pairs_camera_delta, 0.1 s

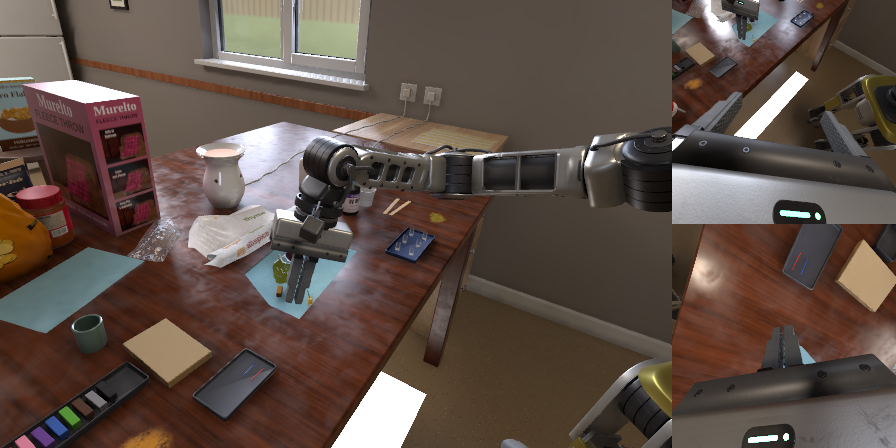R -63 107 596, -27 93 27, -94 -20 -27, 4. L 150 130 194, -10 17 98, 98 17 7, 110. Camera 447, 6 -88 -47

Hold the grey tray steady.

R: position x=-7 y=+6 z=-9 rotation rx=-7.8 ry=+4.3 rz=+1.7 grip=+3 | L: position x=+0 y=+0 z=+0
